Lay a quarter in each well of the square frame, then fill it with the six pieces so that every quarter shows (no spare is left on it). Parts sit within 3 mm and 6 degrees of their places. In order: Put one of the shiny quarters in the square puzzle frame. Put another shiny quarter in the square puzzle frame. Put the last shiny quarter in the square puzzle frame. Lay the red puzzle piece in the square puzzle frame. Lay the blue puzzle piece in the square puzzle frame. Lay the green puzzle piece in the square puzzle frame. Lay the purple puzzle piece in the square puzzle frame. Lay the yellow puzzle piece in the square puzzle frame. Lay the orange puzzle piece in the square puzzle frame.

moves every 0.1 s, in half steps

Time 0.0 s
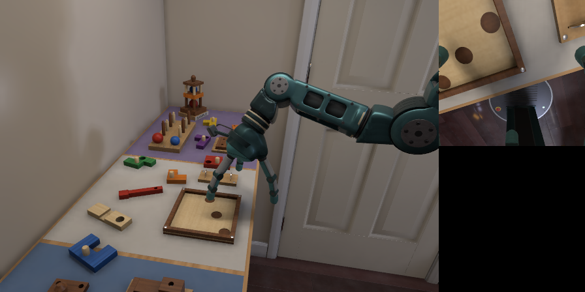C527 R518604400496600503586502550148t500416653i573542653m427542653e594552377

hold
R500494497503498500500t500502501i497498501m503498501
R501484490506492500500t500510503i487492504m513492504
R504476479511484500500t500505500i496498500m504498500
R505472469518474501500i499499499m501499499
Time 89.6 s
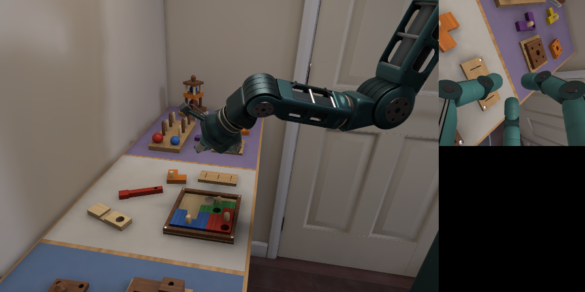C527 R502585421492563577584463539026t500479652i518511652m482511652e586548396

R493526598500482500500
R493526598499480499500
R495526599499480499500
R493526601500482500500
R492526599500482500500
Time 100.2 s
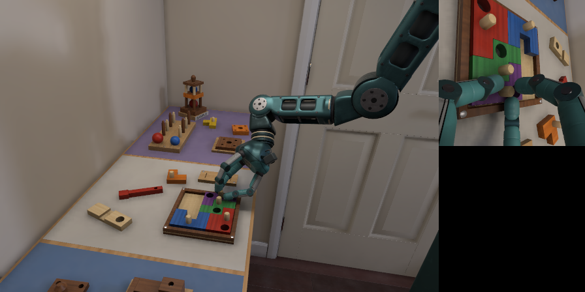C527 R506608401432556453428459556019t500480651i511506649m482510651e589548411

R499458510500504500500t500499501i504502501m500500501
R499456524499512501500i505503502
R499458545499522501500t500500501i506503502
R501464564500532500500i504502502
R499470576500538500500
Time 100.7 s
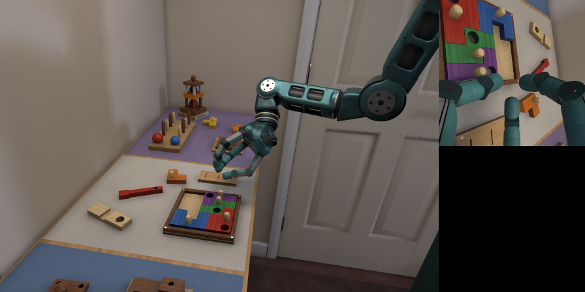C527 R506598409426556461435459564024t500479652i516509651m482510652e594549410

R498472581500542500500i502501501m499500500
R498476581500542500500
R498478581501542501500
R497478582501542501500
R497478582500542500500
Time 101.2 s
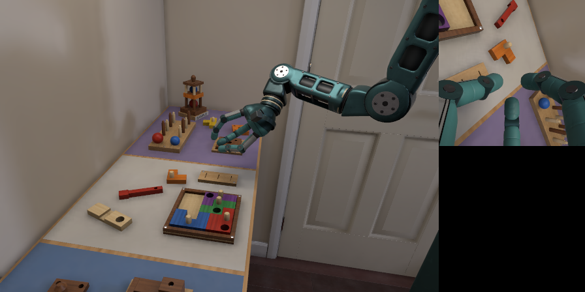C527 R505590435417556496468459585026t500479652i518511652m482511652e598550410

R497478582500542500500
R497478582501542501500
R497478582501542501500
R497478582500542500500
R497478582500542500500
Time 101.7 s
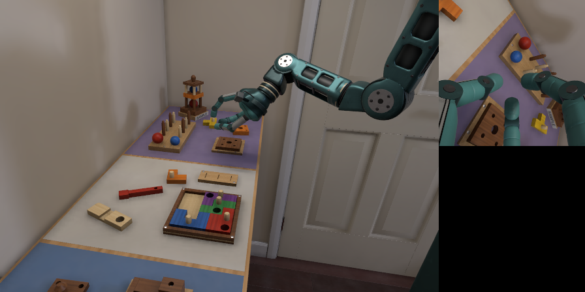C527 R503584458422556528504459591026t500479652i518511652m482511652e597549413

R497478582501542499500
R495478584501542499500
R495478584500542500500
R495478584501542501500
R495478581501542501500
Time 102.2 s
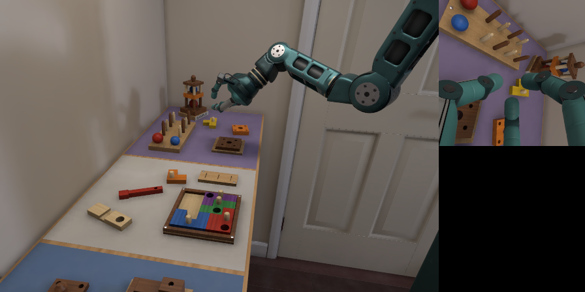C527 R502578482439556556539459582026t500479652i518511652m481511652e591547419

R495478581500542500500
R494478582501542499500
R494478582501540499500
R495478578500540500500
R496480571500536500500
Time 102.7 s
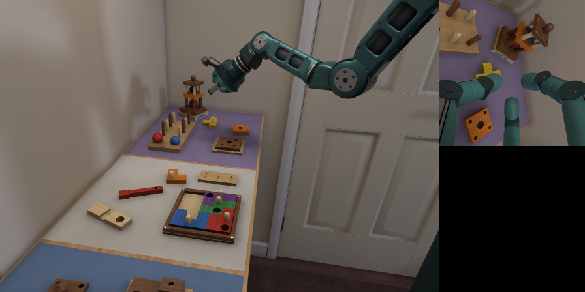C527 R501573503463556574565458564026t500479652i518511652m481511652e581542428

R496484560500530500500
R497486547500524500500
R497490535500518500500
R499494518
R500496506
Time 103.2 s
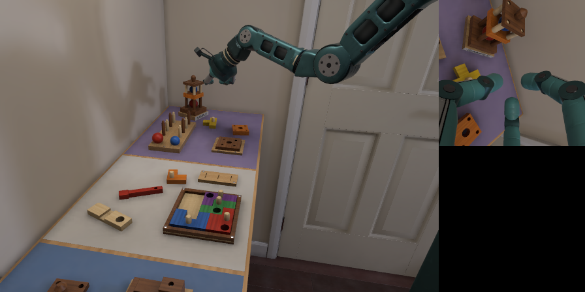C527 R501569517481556581578459547026t500479652i518511652m481511652e573536434

hold
hold
R500504500
R500514500e500514500
R500528500e499530499
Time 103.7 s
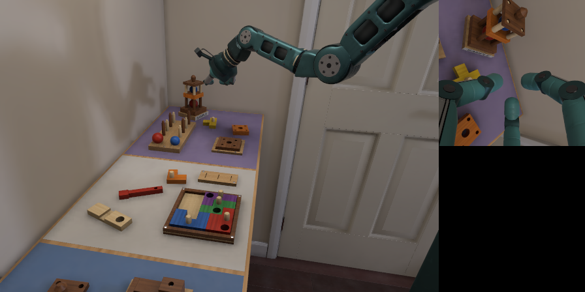C527 R501570517481556581578459547026t500479652i518511652m481511652e573537434

R500542500e499540499
R500550500e499542499
R500552500e500542497
R500544500e499540499
R500540500e499540499
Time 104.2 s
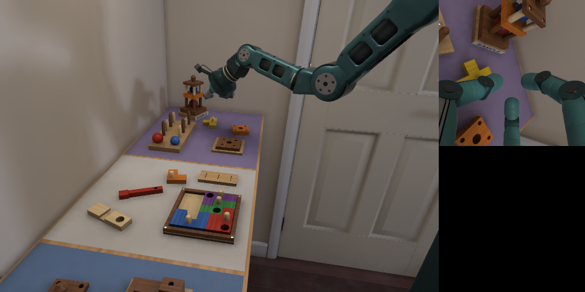C527 R501583517481556581578458547026t500479652i518511652m481511652e574548434

R500538500e499540499
R500538500e499540499
R500538500e499540499
R500540500e499540499
R500538500e499540499
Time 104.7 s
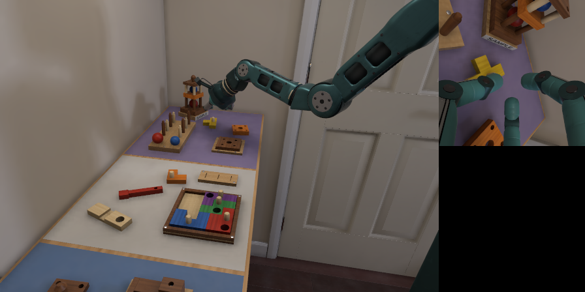C527 R501594517481556581578458547026t500479652i518511652m481511652e574559434

R500538500e499540499
R500530500e499540499
R500518500e499530499
hold
hold
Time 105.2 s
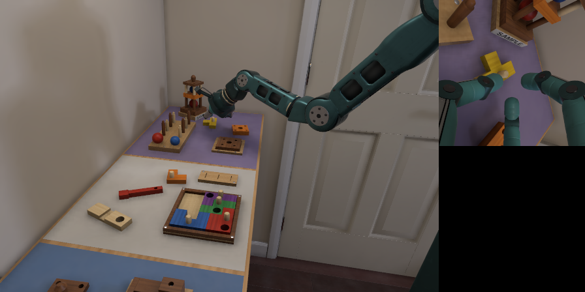C527 R501600517481556581578458547026t500479652i518511652m481511652e573567434

hold
hold
R498508514500504500500
R495516528500506500500
R494522538500508500500
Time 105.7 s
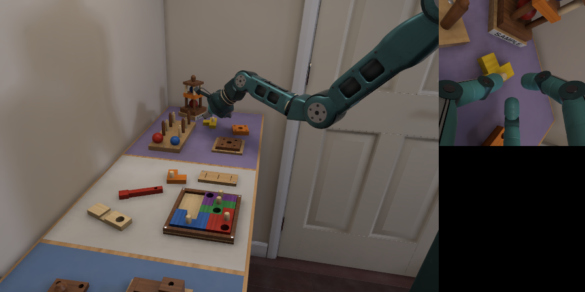C527 R500601519483556581579458545026t500479652i518511652m481511652e572565436

R494526541500508500500
R495526531
R498524517500502500500
R499522510
R500522506
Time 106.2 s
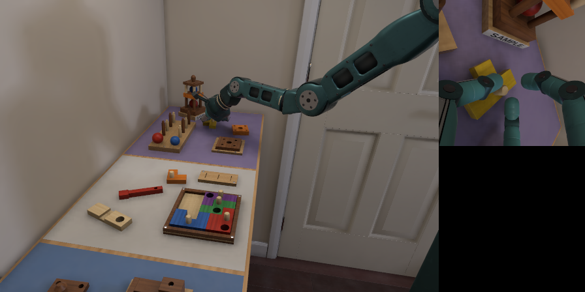C527 R499608527487556582581458542026t500479652i518511652m481511652e568559442

R500516503
R500508500
Rt500499500
Rt500501500i498499500m502499500
Rt500504500i496498500m504498500
Rt500503501
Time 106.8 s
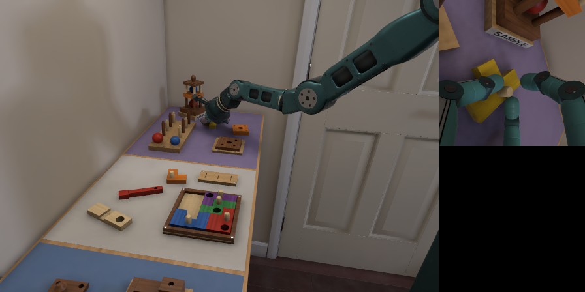C527 R499610528486556582581458542024t500481652i518510652m482510652e567559442

R500502500t500503501i496498500m504498500
Rt500504501i496498500m504498500
Rt500504500i496498500m504498500
Rt500502499i497498498m503498498
Rt500502498i497498498m505497497
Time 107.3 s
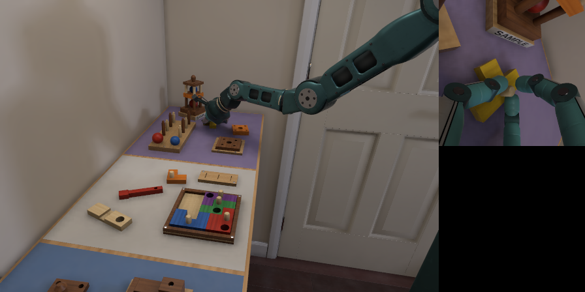C527 R499611528487556582581458542013t500486653i512507652m486508653e567559442

hold
R500492500t500505499i497498499m506496498
R500484500t500505499
R500472500
R500460500
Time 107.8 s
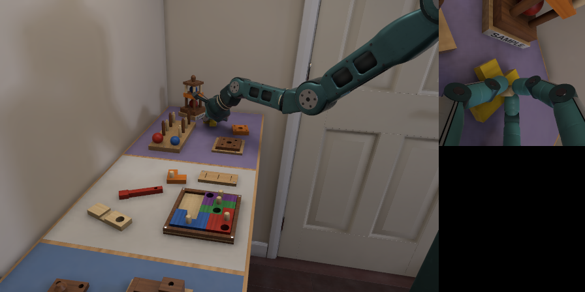C527 R499608528487556582581458542009t500486653i508505650m487508653e568559442

R500456500t500505497i499499499m507496496
R500460500t500506497i498499499m508496496
R500476500i497498498m509495495
Rt500507497
hold
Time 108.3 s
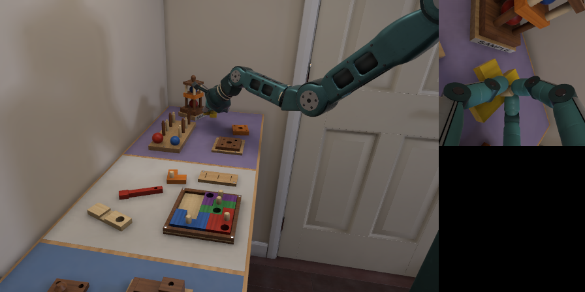C527 R499600528487556582581458542008t500486653i507504650m487507653e568560442

Ri498499499
R500498500
R500488489
R498480473
R496482449501502501500
R493484425
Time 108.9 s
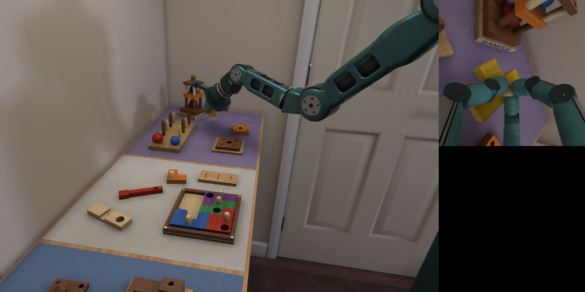C527 R499596522487555582581459541008t500486653i507504650m487507653e569563437

R493490405501502501500
R491494396500504503500t500508496i497498499m509494495
R491498393500504503500t500509496m510493494
R491498393t500510495i495497497m512493493
R491500393501502501500
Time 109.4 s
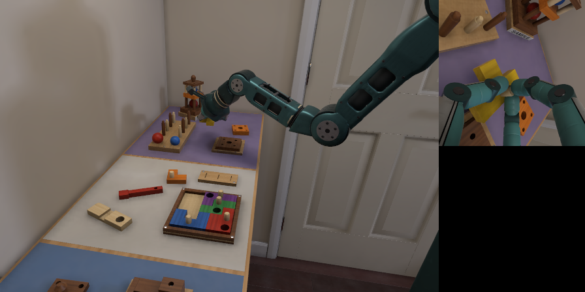C527 R497595494487555583583460539007t500487652i507504650m487507652e574572421

R491502393501504501500i496497498
R490502391500504503500t500508496i498499499m510494495
R490500391500504503500t500506497i500499500m508494496
R491500393t500507497m508494496
R491500393501502501500m508494495
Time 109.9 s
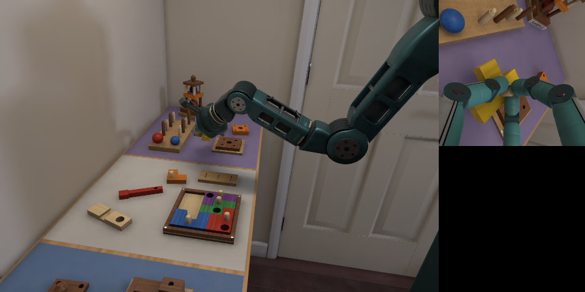C527 R495595464489554583585462537008t500486652i507504650m487507653e578576408

R491500393501504501500m508494495
R491500393500504503500
R490500391500502503500
R491500390501502501500
R490500391500504503500m508494496
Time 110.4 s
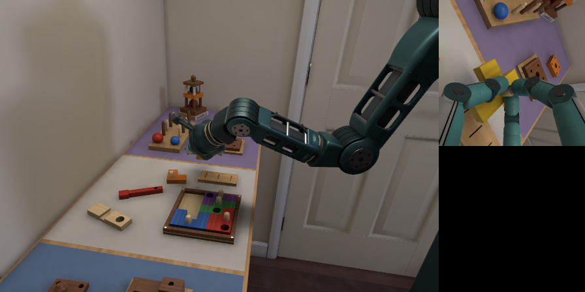C527 R493595434489553584586463534008t500486653i507504650m487507652e578576398

R491502393500504503500m508494496
R491500393m508494496
R491500393501502501500m508494495
R491504393500504503500m508493495
R491510398m508493495
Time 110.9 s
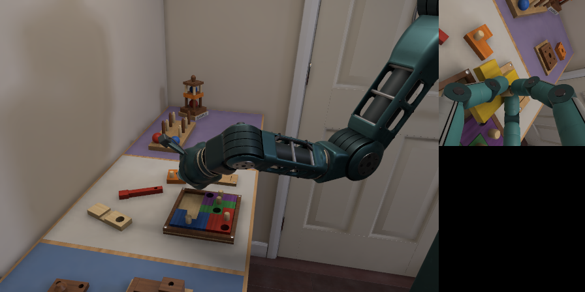C527 R492595407491552585588465531008t500486653i507504650m487507653e572572385

R493518417m508494496
R495528438500502500500m508493496
R498532468m508493495
R498530490m508493495
R500520500m508493495
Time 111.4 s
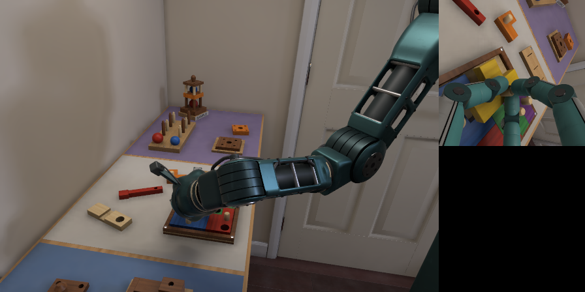C527 R490601390492551585589465529008t500486653i507504650m487507653e568569378

R500508503m508493495
Rm508493495
Rm508493495
Rm508493495
R500506500501500501500i500499500m508493495
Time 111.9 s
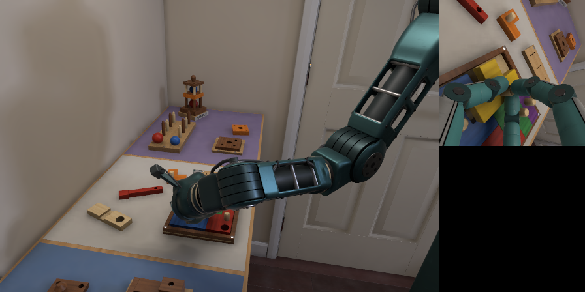C527 R490603390492552585589465530008t500486653i507504650m487507653e569569378

R500510500504500501500m508493495
R500510500m508493495
R500508500m508493495
R501508501m508493495
Rm508493495
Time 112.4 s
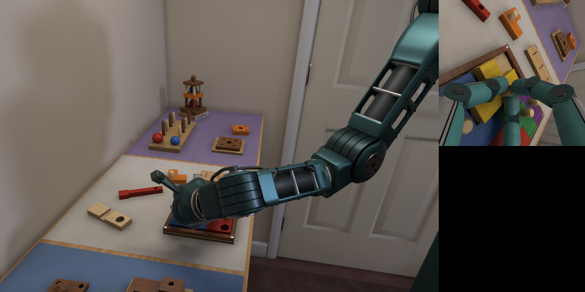C527 R490606390492550586589465529008t500486653i507504650m487507653e569569378

R503502500m508493495
R504500498m508493495
R503502500501500499500m508493495
R500504500501500496500m508493495
R500504500500500494500m508493495
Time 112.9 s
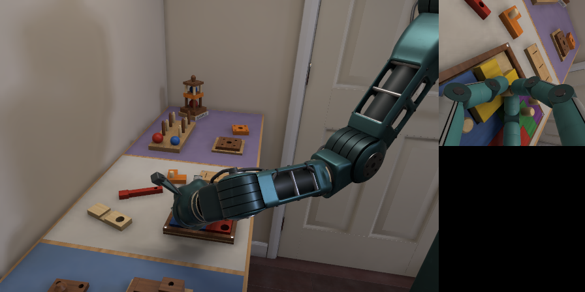C527 R491606390492550586589464529008t500486653i507504650m487507653e568569378

R500504500497500494500m508493495
R499506499497500494500t500508496m508493495
R497506497500500494500m508493495
R497504497500500494500m508493495
R498504496498500496500i500499500m508493495
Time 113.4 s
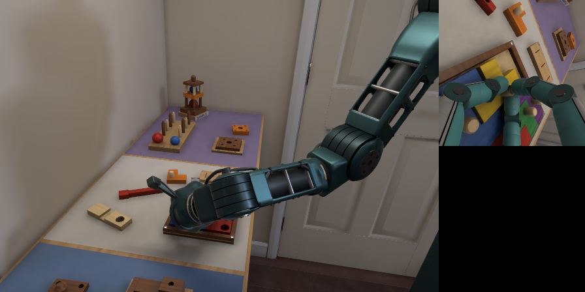C527 R490608390495551586586459529008t500486652i507504650m487507653e566567377

R498506496498500496500m508493495
R499508499m508493495
Rm508493495
Rm508493495
Rt500509495i498498499m509492494
Ri497498498m510491493
Rt500508496m508493495
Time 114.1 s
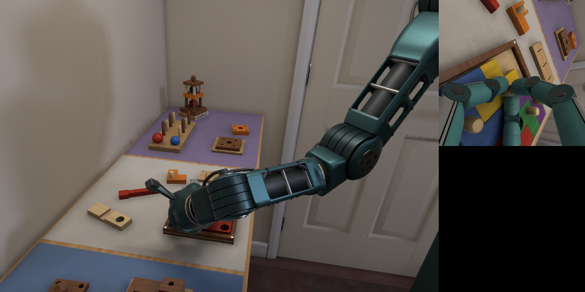C527 R490609389496551586586458530008t500486652i507504650m487507653e565566377

Rt500502499i499499500m503498499
Rt500499500i501500500m499500500
Rt500499500i502501500m499501500
Rt500498500i502501500m498501500
Rt500498500i503502500m497502500
Rt500494500i506504501m494503500
Rt500493500i507504501m493504500
Ri506504502m493504501
Rt500494501m493504502
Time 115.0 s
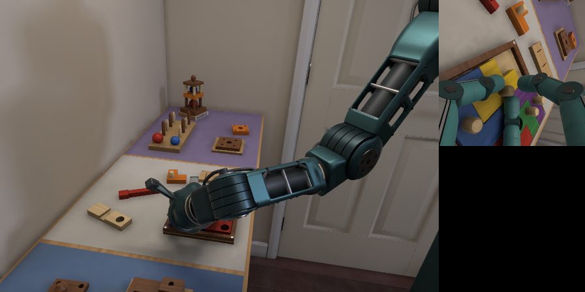C527 R490609389496551586586458530019t500481651i514508651m485509651e565566377

R501502499i503502501m493504502
R501490499t500495502m493504502
R501476501500498500500
R499466507500490500500t500500501m499501501
R501468517500480500500t500502500m503499500
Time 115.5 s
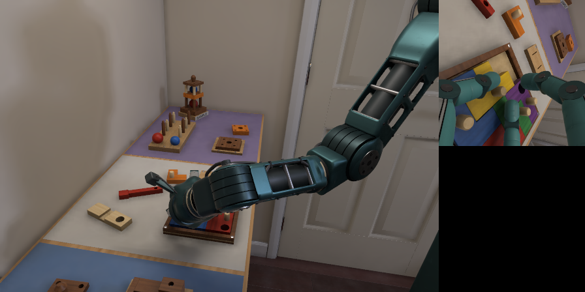C527 R490604390493552585585458532031t500476653i518510652m478513653e567568378

R501478531500462500500t500503499
R500488544499448499500m503498499
R500494550499442499500
R499496551499440499500
R499498551500438500500
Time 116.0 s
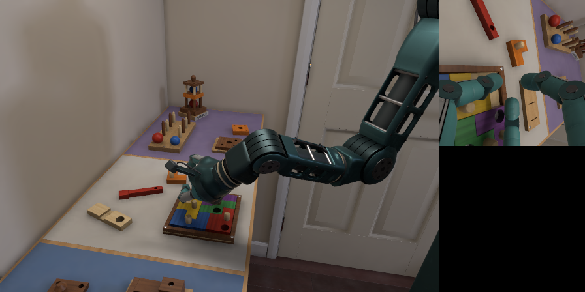C527 R489601400456554572560458568026t500479652i518510652m481511652e585578392

R496498551500436500500
R496498551499436499500
R496500551500438497500
R494500550501438499500
R494500550500436500500
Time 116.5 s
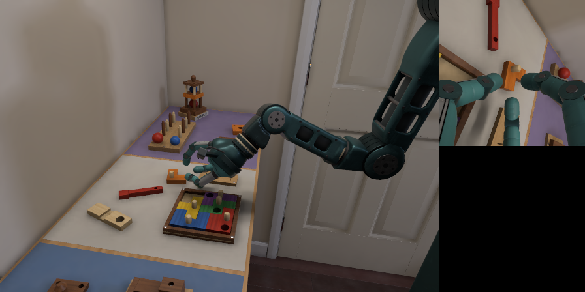C527 R487601414424555536512458590026t500479652i518510652m481511652e595581402

R493500551499436499500
R492498550500438497500
R492498547501444499500
R493500540500452500500
R497498530500464500500
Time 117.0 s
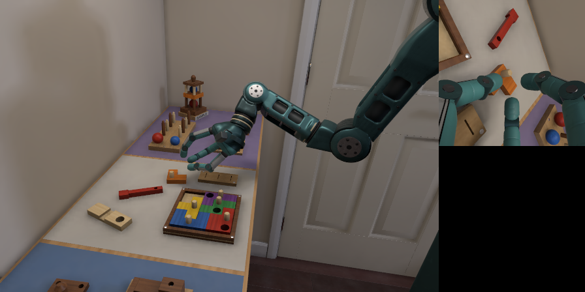C527 R485601425417555491463459583026t500479652i518510652m481511652e583577415

R498498520501476499500
R499500510501488499500
hold
hold
hold
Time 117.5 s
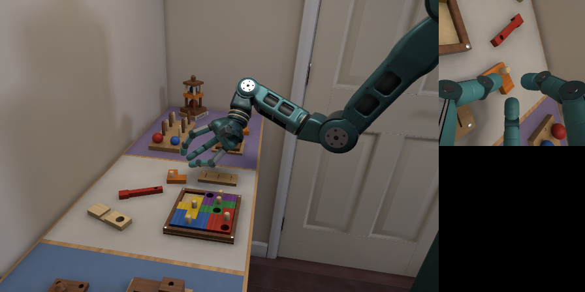C527 R484601428419556481454458578026t500479652i518510652m481511652e578575419

R483506495
R466512493
R454520490501498499500
R452524490
R463524493
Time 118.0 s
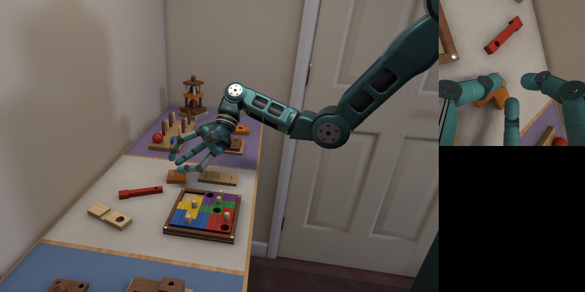C527 R475605426419556481453458578026t500479652i518510652m481511652e572571420

R480524495
R491522497
R494522500
R497516500
R499508501
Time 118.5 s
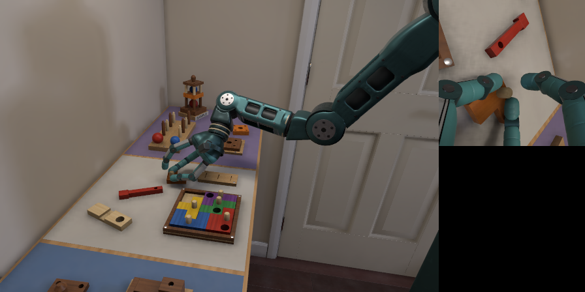C527 R472610425419556481453458578026t500479652i518510652m482511652e569570420

R500504500
hold
Rt500502500i498499500m501500501
Rt500504500i496498500m503498501
Rt500504500
Rt500504500i496498500m503498500
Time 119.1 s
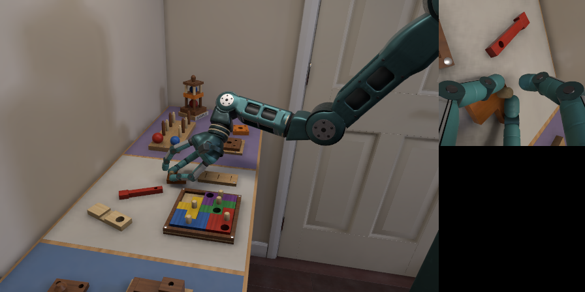C527 R472611425419556481453458578019t500482652i515509652m485508652e569570420

Rt500504500i496498500m504498500
Rt500504500i496498500
Rt500501499i498499499m502499499
Rt500504497i495497497m506496496
Rt500507496i493496495m509495494
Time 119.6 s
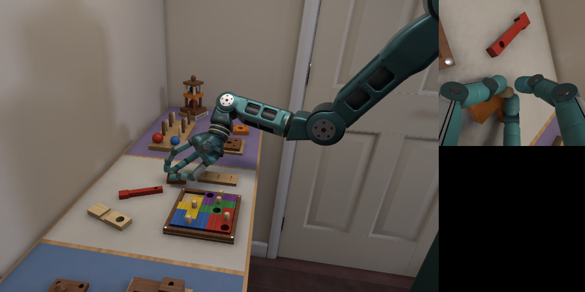C527 R472611425419556481453458578012t500484652i511506651m487507652e569570420

R500492500t500504498i497498498m505497497
R500482500t500503499i501501501m502499499
R500470500i501501501m503498499
R500462500t500504498i500500499m505497497
R500458500t500503499i501500500m503498498
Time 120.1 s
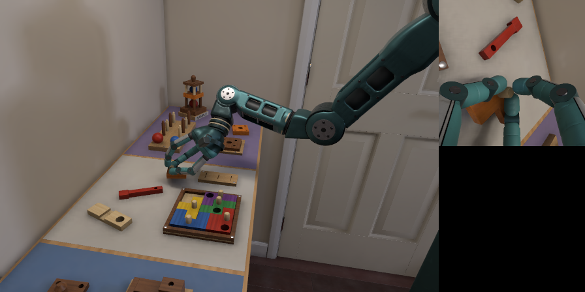C527 R472606425419556481453458578010t500484652i509505650m488507652e569570420

R500460500
R499474501m503498499
hold
hold
hold
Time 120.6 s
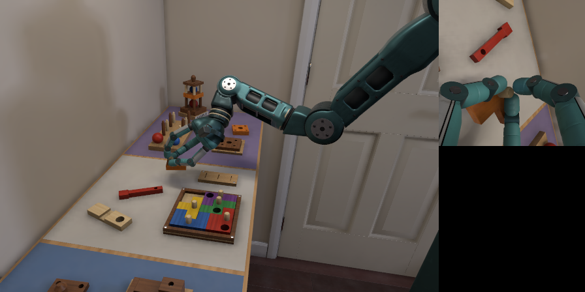C527 R472600425419556481453458578011t500484652i509505650m487507652e569570421

R503494494500510500500
R507488490500522500500
R511490483500536500500
R512492476500550500500
R515496470500560500500m504497498
